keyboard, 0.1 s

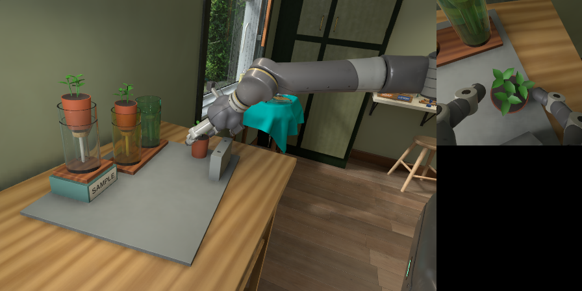R -15 336 784, -50 77 41, 64 0 77, 70, tips 0 -48 176, 30 124 157, 0 46 178, -30 124 157. Camera 413, 4 42 91, 99 -10 0

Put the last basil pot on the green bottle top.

> x9 thumb 0 8 0 middle 0 -8 0
